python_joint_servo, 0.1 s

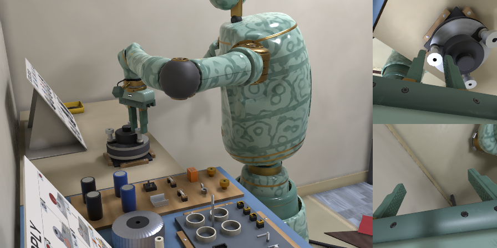R joints 57 22 123 126 83 131 -22, 34 -523 752, -2 -1 -100, 0 100 -1, 110. L joints 108 57 -92 124 130 -111 -28, 427 232 929, -1 0 -100, 75 -66 -1, 33. Torso joints 237. Base. Camera 267 1376 1328, 1 -95 -32, -100 0 -3
right.servo_j([0.997, 0.377, 2.142, 2.202, 1.451, 2.286, -0.389])
right.gripper.move(0.110)
left.servo_j([1.888, 0.991, -1.606, 2.173, 2.272, -1.930, -0.488])
left.gripper.move(0.033)
torso.move(0.237)
base.move(0.000, 0.000, 0.000)

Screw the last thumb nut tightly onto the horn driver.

left.servo_j([1.955, 0.990, -1.686, 2.173, 2.261, -1.870, -0.017])
